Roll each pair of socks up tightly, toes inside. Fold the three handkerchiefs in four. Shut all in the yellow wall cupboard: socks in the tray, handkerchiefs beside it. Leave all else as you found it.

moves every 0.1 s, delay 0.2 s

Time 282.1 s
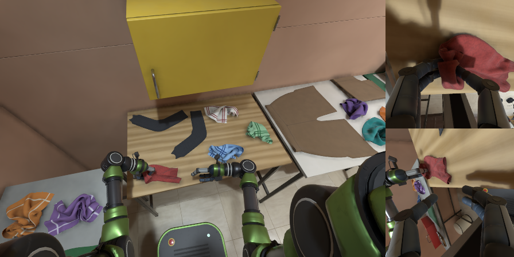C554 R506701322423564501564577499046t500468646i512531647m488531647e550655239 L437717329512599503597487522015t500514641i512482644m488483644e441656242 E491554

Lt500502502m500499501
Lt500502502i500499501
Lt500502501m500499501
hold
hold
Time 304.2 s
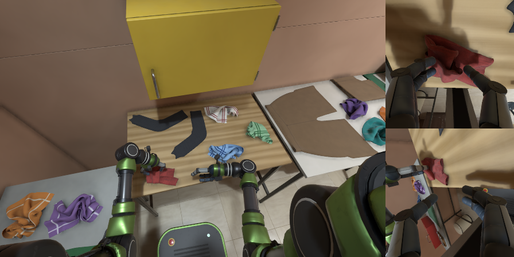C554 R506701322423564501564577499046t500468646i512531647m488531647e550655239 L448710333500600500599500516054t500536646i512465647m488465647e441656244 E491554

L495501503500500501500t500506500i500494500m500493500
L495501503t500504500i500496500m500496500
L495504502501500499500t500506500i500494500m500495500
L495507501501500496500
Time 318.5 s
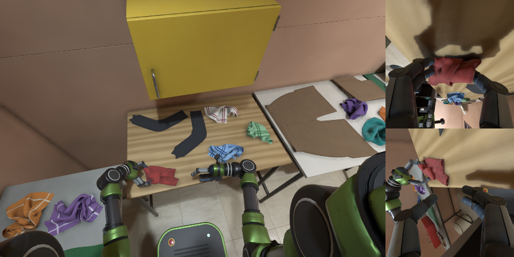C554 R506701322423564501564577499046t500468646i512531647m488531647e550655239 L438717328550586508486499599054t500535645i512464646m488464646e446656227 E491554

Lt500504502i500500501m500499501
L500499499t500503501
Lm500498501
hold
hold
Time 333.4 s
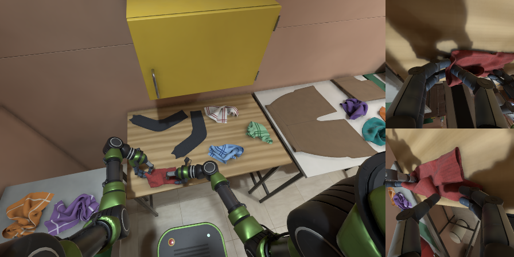C554 R473715323441581503581559496036t500472646i512525647m488526646e555656246 L437716330525591468596482523000t500509643i512493645m488492645e433651264 E491554

R508501503i500504501
R508501504
R508501503
R508501503m500504501
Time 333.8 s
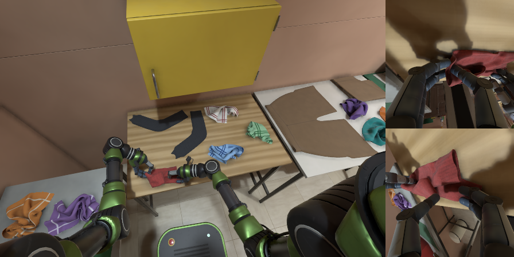C554 R475716324441581503581559496036t500472646i512525647m488526646e555656246 L437716330525591468596482523000t500509643i512493645m488492645e433651264 E491554

R508501503i500505500
R508501503
R508501504 Lt500497499
R508500504i500505501
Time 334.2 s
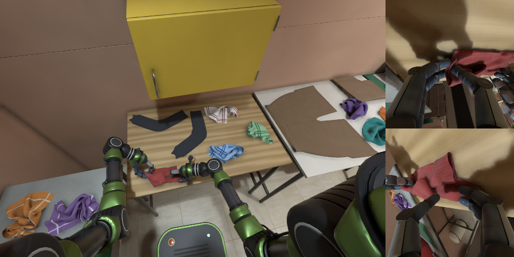C554 R478716325441581503581559496036t500472646i512525647m488526646e554656246 L437716330525591468596482523000t500509643i512493645m488492645e433651264 E491554

R508501504
R508501503m500505501
R508501503
R507501503
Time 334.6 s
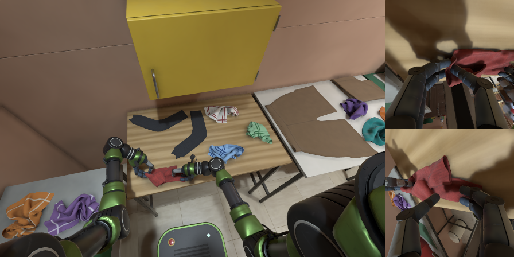C554 R480715327441581503581559496037t500472646i512526646m488526646e554656246 L437716330525591468596482523000t500509643i512493645m488492645e433651264 E491554

hold
Rm500505502
hold
Ri500505502
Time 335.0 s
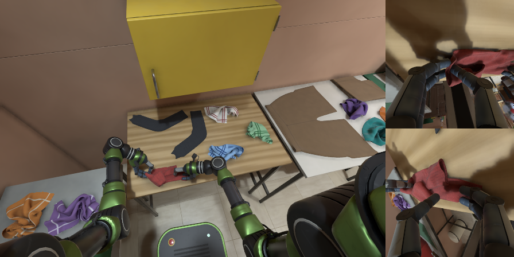C554 R482715328441581503581559496037t500472646i512526646m488526646e554656247 L437716330525591468596482523000t500509643i512493645m488492645e433651264 E491554

Rm500505501
Lm500503499
Lt500498499i500501500m500502499
L500499500t500502501i500497501m500498500
L500498500t500508502i500491502m500492501
Lt500506502i500493501m500494501
L500497499t500509501i500490501m500491501
Ri500504501m500505500 L501497499t500503500i500496500m500497500
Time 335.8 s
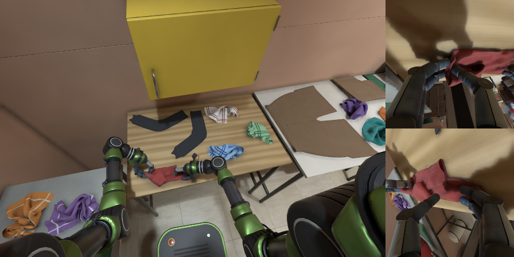C554 R482715328441581503581559496037t500472646i512526647m488526647e554656247 L437716330525591468596482523004t500511644i512491646m488490645e433651264 E491554

L501491499t500506500i500494500m500494500
L501484499t500503500i500497500m500497500
L502477500t500505500i500495500m500495500
Ri500505500 L502474500t500503500i500497500
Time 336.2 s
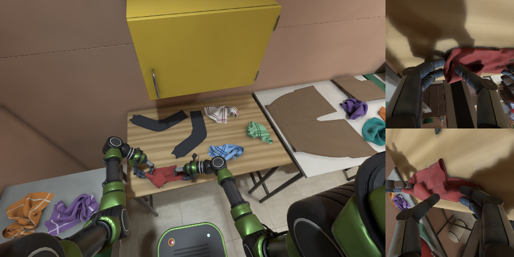C554 R482715328441581503581559496037t500472646i512526647m488527647e554656247 L437715330525591468596482523019t500519645i512482646m488483646e433651264 E491554

Rm500504501 L503475500t500505500i500495500m500495500
L503479500t500503500i500497500m500497500
L504485499501500501500t500505500i500494500m500494500
Ri500504501 L506492499503500502500t500503500i500497500m500497500
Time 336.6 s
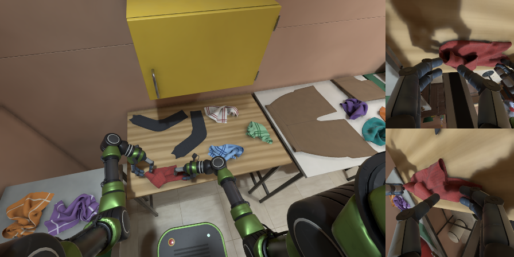C554 R482715328441581503581559496037t500472646i512526646m488527646e554656247 L438707330525591468596482523029t500524645i512478646m488478646e434652262 E491554

L508497497505501504500t500506500i500494500m500493500
L510499495506501505500t500503500i500497500m500497500
L511500492507501506500t500507500i500493500m500493500
Rm500503501 L513500491507501506500t500502500i500497500m500498500
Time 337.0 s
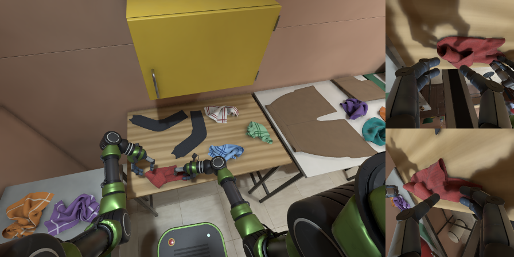C554 R482715328441581503581559496038t500472646i512527646m488527646e554656247 L439703330523593470596483522039t500529645i512473647m488473646e435652260 E491554

L515500489508501506500t500508500i500492500m500492500
L516500488508501507500t500502500i500497500m500497500
L517501487508501507500t500508500i500492500m500491500
L516501487507501507500t500502500i500498500m500497500
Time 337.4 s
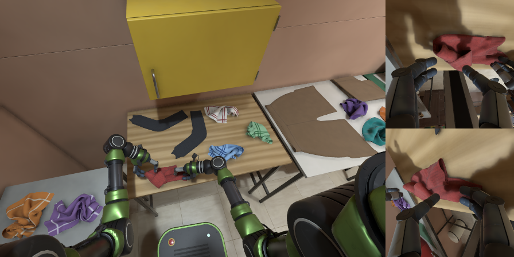C554 R482715328441581503581559496037t500472646i512526646m488526646e554656247 L443704328516596478597488520050t500534645i512467647m488467646e438654253 E491554

L516502487507501506500t500509500i500491500m500491500
L515502488507501506500t500502500i500498500m500498500
L514503489508501506500t500509500i500491500m500492500
Ri500504502 L513503490508501506500t500502500i500497500m500498500
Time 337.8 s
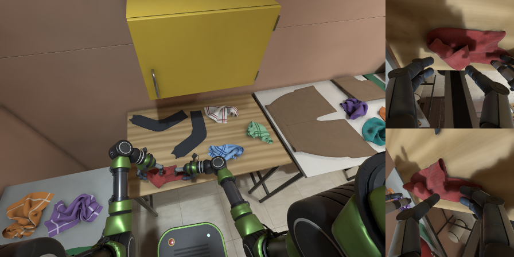C554 R482715328441581503581559496037t500472646i512526646m488526646e554656247 L448704324508599486598495518062t500540646i512461647m488461646e441656244 E491554

L510503492508501506500t500509500i500491500m500491500
L508504493507501506500
Ri500504501 L505506495
L504510497503500503500
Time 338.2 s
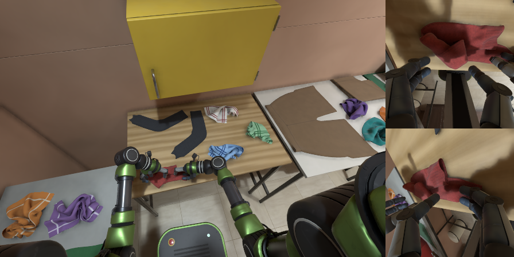C554 R482715328441581503581559496037t500472646i512526647m488526647e554656247 L452705321501600494599500516075t500546646i512454647m488455647e443656236 E491554

L502515498
L502520499501500500500
L501523499
L501524499
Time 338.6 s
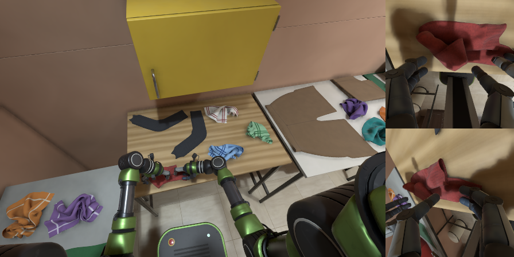C554 R482715329441581503581559496037t500472646i512526647m488526647e553656247 L454708320497600499599504516085t500552646i512450647m488449647e443656232 E491554

Rm500503501 L500518499
Ri500504500 L500510499
hold
hold
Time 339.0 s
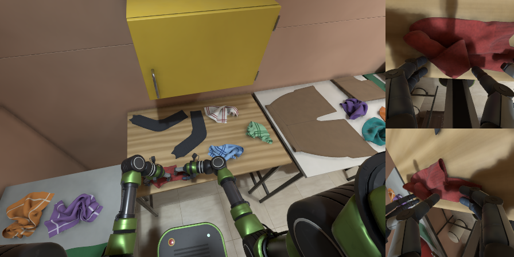C554 R482715329441581503581559496037t500472646i512526647m488526647e554656247 L454716320497600499599503516086t500552646i512449647m488449647e443656232 E491554

hold
L497499501500500501500
L494499503500500502500
L490498504500500503500
L488498504499500504500
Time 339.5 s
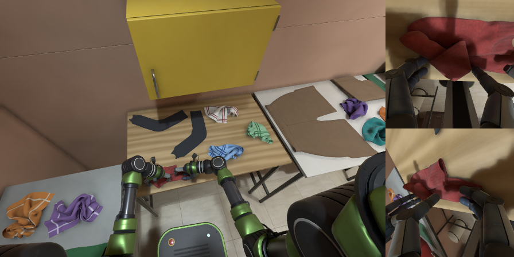C554 R482715328441581503581559496037t500472646i512526646m488526647e554656247 L454717320497600499599503516086t500552646i512449647m488449647e443656232 E491554

L487498504499500504500
L487498503499500504500
L486498502500500504500
L486497500500500505500
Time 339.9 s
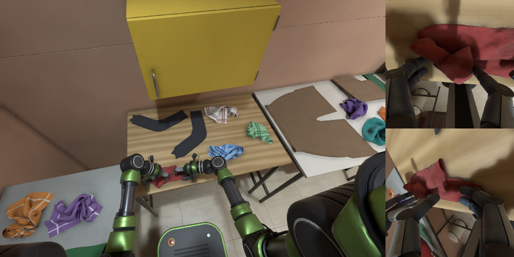C554 R482715328441581503581559496037t500472646i512526646m488526647e554656247 L450716322493600498598507516086t500552646i512449647m488449647e443656234 E491554

L485497499500500505500
L486497498499500504500
L485498497499500504500
L485498497
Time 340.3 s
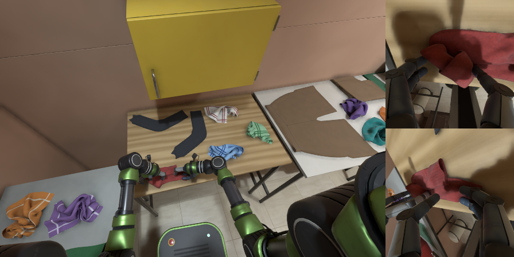C554 R482715328441581503581559496037t500472646i512526646m488526647e554656247 L445716322488599498598512516086t500552646i512449647m488449647e443656235 E491554

Ri500504501 L485498497500500503500
L486498496500500503500
L487499496499500503500
L487499496499500503500
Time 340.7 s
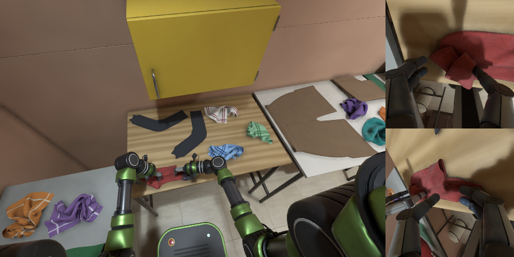C554 R482715328441581503581559496037t500472646i512526646m488526647e554656247 L440715322485599497598515516086t500552646i512449647m488449647e443656235 E491554

L487499496499500503500
L488499497500500503500
L492499497
hold
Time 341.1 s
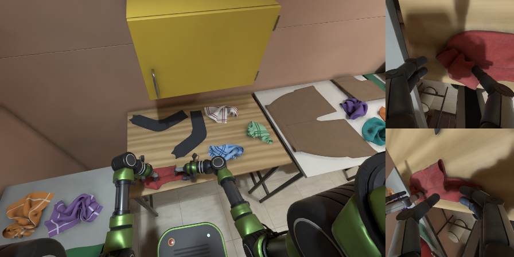C554 R482715329441581503581559496037t500472646i512526646m488526647e554656247 L435715321482598496597519516086t500552646i512449647m488449647e443656235 E491554

hold
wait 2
L497499499t500499500i500501500m500501500
L493499498500500501500t500500499i500500499
Ri500504502 L489499498t500496500i500503500m500503500
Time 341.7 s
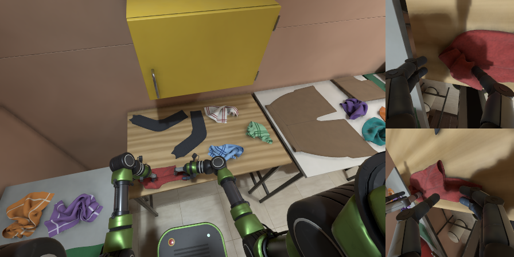C554 R482715328441581503581559496037t500472646i512526646m488526647e554656247 L433715320480598496597520516086t500552646i512449647m488449647e443656234 E491554

L487500498500500502500t500498500i500502500
L486500498t500496500i500504500m500503500
L485500498500500502500t500499500i500501500m500501500
Ri500505501 L484499498499500502500t500495500i500503500m500503500
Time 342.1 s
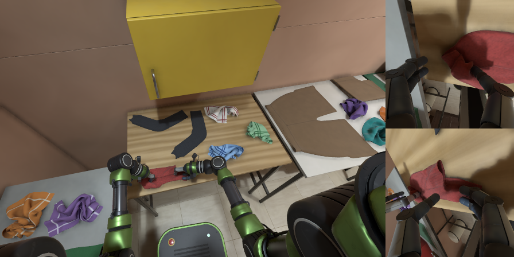C554 R482715328441581503581559496037t500472646i512526647m488526647e554656247 L430715320479598496596521516082t500550645i512451646m488451647e443656235 E491554

L484499498t500499500i500501500m500501500
Ri500505500 L484499498500500502500t500495500i500504500m500504500
L484500497500500502500t500499500i500501500m500501500
L484500497500500502500i500501500m500501500
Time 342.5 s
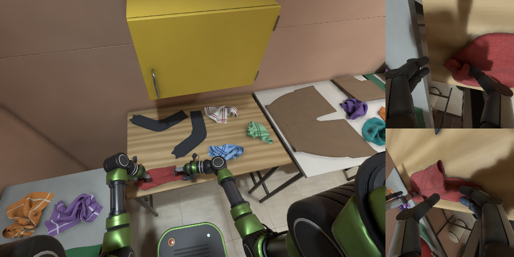C554 R482715329441581503581559496037t500472646i512526647m488526647e554656247 L425715319477597496596523516076t500547645i512454646m488453647e443656235 E491554

L484500497500500502500t500499500i500501500m500501500
L485500498500500502500t500499500
L486500498
L487499498499500502500t500496500i500503500m500503500
